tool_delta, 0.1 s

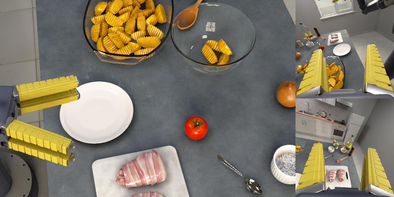R -120 637 396, 99 12 3, 5 -18 -98, 110. L -234 804 987, 7 21 -97, -100 6 -6, 110. Camera 1076, -1 83 56, 100 1 0

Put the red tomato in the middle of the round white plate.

R481492513500500500473 L500500500500500500499
